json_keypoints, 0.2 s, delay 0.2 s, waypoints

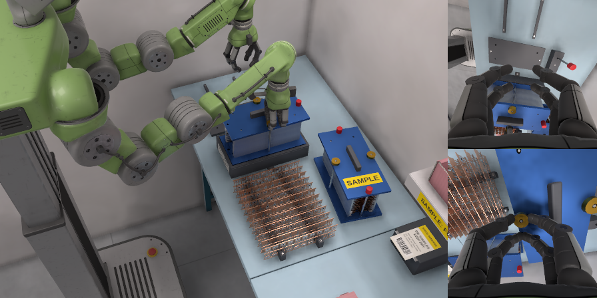R 610 -37 197, -1 0 -100, 20 98 0, 17, tips 19 -18 145, 18 15 146, -18 4 146, -18 -5 145. L 600 219 236, 0 -1 -100, 99 16 0, 32, tips 19 24 147, 18 -24 146, -18 -24 146, -18 23 147. Base. Camera 147 -971 1278, 20 62 -76, 94 -33 -3
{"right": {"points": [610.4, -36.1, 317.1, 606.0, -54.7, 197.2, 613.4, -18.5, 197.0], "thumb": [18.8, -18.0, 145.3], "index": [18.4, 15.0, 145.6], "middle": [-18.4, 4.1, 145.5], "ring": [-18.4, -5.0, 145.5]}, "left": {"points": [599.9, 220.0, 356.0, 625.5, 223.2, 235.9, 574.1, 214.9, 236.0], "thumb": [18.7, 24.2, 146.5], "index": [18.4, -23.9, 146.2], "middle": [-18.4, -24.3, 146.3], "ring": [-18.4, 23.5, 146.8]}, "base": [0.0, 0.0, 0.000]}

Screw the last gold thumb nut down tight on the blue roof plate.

{"right": {"points": [610.4, -40.5, 318.5, 605.8, -51.3, 198.6, 615.2, -30.9, 198.5], "thumb": [18.5, 12.2, 128.7], "index": [18.4, -26.6, 117.8], "middle": [-18.4, -35.7, 112.8], "ring": [-18.4, 34.8, 113.7]}, "left": {"points": [600.5, 219.8, 356.0, 626.4, 222.8, 236.1, 575.0, 215.0, 236.0], "thumb": [18.7, 24.5, 146.1], "index": [18.4, -24.3, 145.9], "middle": [-18.4, -24.2, 145.9], "ring": [-18.4, 23.1, 146.3]}, "base": [0.6, 0.0, 0.000]}
